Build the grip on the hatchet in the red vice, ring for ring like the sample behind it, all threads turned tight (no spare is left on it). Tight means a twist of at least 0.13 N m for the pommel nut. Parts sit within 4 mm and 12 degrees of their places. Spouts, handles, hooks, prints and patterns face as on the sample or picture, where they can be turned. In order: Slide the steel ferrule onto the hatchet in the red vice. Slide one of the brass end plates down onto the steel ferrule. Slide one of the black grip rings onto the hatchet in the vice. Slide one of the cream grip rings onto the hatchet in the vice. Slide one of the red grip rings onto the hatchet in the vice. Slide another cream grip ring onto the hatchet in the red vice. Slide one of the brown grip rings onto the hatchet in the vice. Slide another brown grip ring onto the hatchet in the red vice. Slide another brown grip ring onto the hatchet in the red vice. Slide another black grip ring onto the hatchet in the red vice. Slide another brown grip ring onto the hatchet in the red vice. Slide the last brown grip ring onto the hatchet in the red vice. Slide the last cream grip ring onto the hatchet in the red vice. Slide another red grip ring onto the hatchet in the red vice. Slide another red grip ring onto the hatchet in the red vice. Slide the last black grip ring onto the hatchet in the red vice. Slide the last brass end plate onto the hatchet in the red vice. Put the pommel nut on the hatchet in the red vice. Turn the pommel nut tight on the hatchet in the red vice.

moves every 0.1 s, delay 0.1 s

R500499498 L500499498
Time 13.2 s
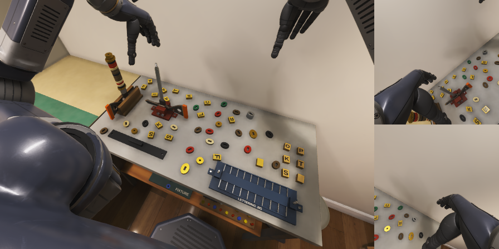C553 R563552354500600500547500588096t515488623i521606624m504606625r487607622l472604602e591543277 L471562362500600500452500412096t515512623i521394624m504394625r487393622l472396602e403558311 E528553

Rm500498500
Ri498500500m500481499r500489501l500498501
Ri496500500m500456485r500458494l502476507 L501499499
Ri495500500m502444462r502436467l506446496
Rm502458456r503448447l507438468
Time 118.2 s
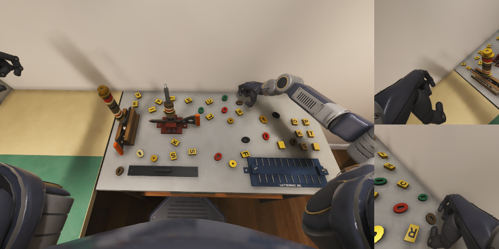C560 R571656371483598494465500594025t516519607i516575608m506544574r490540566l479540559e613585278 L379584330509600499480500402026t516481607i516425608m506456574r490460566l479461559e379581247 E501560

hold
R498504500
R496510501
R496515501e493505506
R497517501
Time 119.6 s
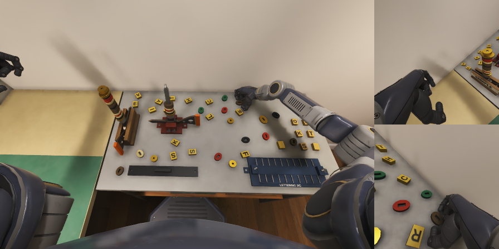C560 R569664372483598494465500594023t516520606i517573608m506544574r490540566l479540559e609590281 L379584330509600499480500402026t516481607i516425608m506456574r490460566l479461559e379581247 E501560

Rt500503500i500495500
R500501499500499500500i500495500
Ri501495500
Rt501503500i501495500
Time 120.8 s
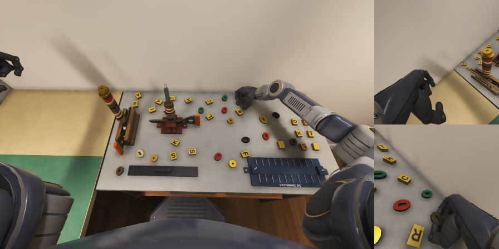C560 R569664372484598494465500594013t517526607i517565608m506544571r490540562l479540556e609590281 L379584330509600499480500402026t516481607i516425608m506456574r490460566l479461559e379581247 E501560

R498476498t500504498i501492497m500500497r500500497l501501498
R495467497t500503498i501493497m500500497r500500497l500500498
R484463493m500500497l500500498e511474502
R472462488500501500500m500500497r500501498l500500498
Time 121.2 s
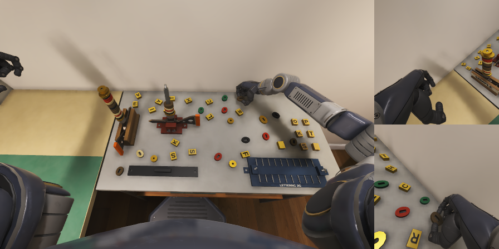C560 R567653371484598494465500594013t517527607i517565608m506544567r490540559l479541553e612585280 L379584330509600499480500402026t516481607i516425608m506456574r490460566l479461559e379581247 E501560

R466463485m500500497l500501498
R464465485t499504498i501492497m500501498r500501499
R463466485t500506497i502491496r499501499e500475510
R463466484i502490496m500501499
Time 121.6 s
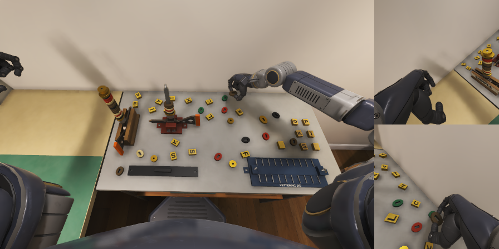C560 R552637365484599494465500594013t517527607i517565608m506544563r490541557l479541551e616573282 L379584330509600498480500402026t516481607i516425608m506456574r490460566l479461559e379581247 E501560

R463466484t500508497i502489495r499501499
R463465485t500509496i502488494r500501499
R463465485e491478515
R464465484500501500500r500501499
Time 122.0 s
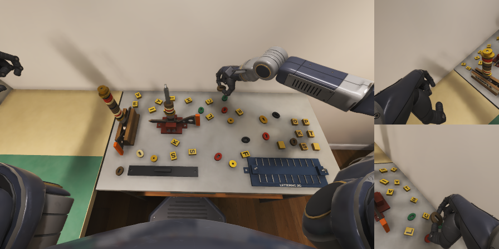C560 R535622359484599494466500594013t517527607i518565608m506545563r490542556l478542551e614563287 L379583330509600498480500402026t516481607i516425608m506456574r490460566l479461559e379580247 E501560

R463465484
R463465484
R464466484499500501500e480479518
R464467484e478478518
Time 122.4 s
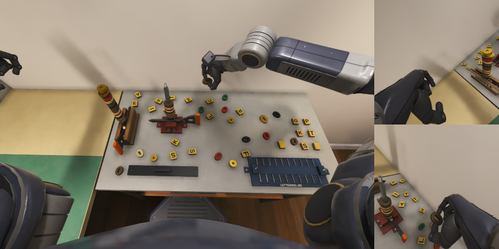C560 R519606352484599495466500594013t517527607i518565608m506545563r490543556l478542551e608553294 L379583330509600498480500402026t516481607i516425608m506456574r490460566l479461559e379580247 E501560

R463468484t500507496i502490495e475479518
R461471483t499504498i501493497
R459479482500501500500t499503498
R459489483t499504498i501491497
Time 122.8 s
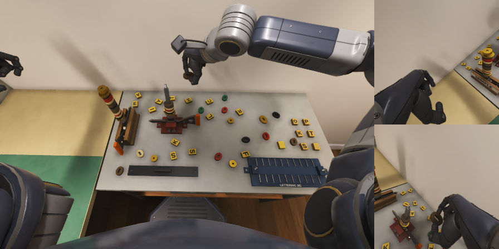C560 R502594345484598494467500594013t517527607i518565608m506545563r490543556l478542551e598544302 L379584330509600498480500402026t516481607i516425608m506456574r490460566l479461559e379580247 E501560

R469496487t500502498i501493497e472494514
R482500491e483497508
R492501495e492500504
R498501497e497499501
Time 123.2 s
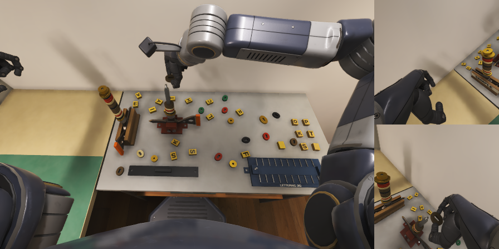C560 R490593341484599494467500595013t517527607i517565608m506545563r490543556l478542551e586541308 L380584330509600498480500402026t516481607i516425608m506456574r490460566l479461559e379581247 E501560

hold
hold
hold
R496501498
R491503497
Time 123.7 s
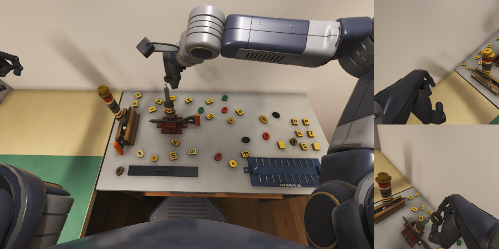C560 R489592340484599494467500595013t517527607i517565608m506545563r490543556l478542551e585540308 L380583330509600499480500402026t516481607i516425608m506456574r490460566l479461559e379580247 E501560

R492504497
R495504497500501500500
R498503498
R500504498
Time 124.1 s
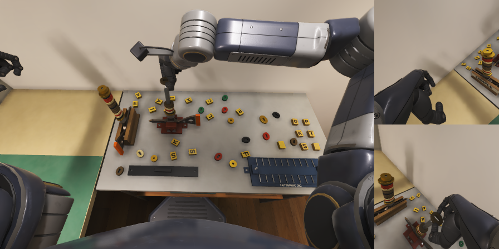C560 R486594340484599494468500595013t517527607i517565608m506545563r490543556l478542551e582541310 L380584330509600498480500402026t516481607i516425608m506456574r490460566l479461559e379580247 E501560

R501506499
R501508499
R501509499
R501509499
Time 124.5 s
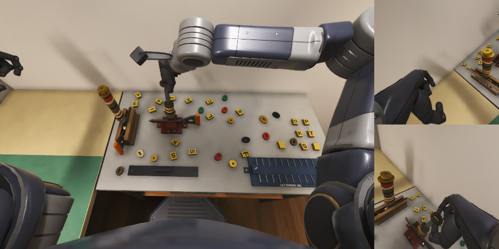C560 R485597340484599494468500595013t517527607i517565608m506545563r490543556l478542551e581543310 L380583330509600499480500402026t516481607i516425608m506456574r490460566l479461559e379580247 E501560

R501509499500500502500
R501511499499500505500
R503517499497500509500t499503498i501493497e512519497
R502522500496500512500i501493498e517524495
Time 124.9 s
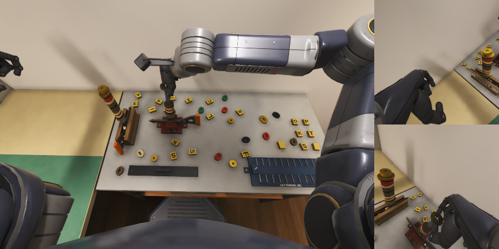C560 R485601340481598493468500595013t517527606i517565608m506545563r490543556l478542551e583547311 L380583330509600499480500402026t516481607i516425608m506456574r490460566l479461559e379580247 E501560

R502525500496500512500
R502527500497500510500
R502527500499500506500t499503498
R502524499e501516498
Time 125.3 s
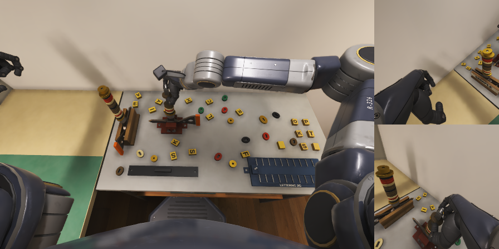C560 R485612339465593488468500595013t517527607i517565608m506545563r490543556l478542551e590559308 L380584330509600499480500402026t516481607i516425608m506456574r490460566l479461559e379581247 E501560

R501517499
R501510500
R501504500
hold
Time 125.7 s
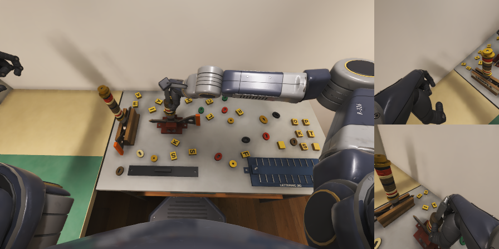C560 R485620339463592488468500595013t517527607i517565608m506545563r490543556l478542551e590564307 L380584330509600498480500402026t516481607i516425608m506456574r490460566l479461559e379580247 E501560

Rt499504497i502492496
Rt499505497i502491496
Rt499507497i502490495
Ri502489495
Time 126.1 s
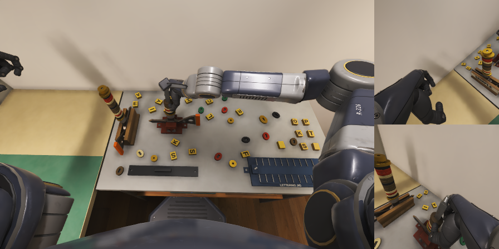C560 R485620340463592488468499595013t517527607i518565608m506545563r490543556l478542551e590565307 L379584330509600499480500402026t516481607i516425608m506456574r490460566l479461559e379580247 E501560

Rt499506497i501491496
R502501500t500502499i501497499
R505501501t500499500i500501500
R513500503t500498500i500502500
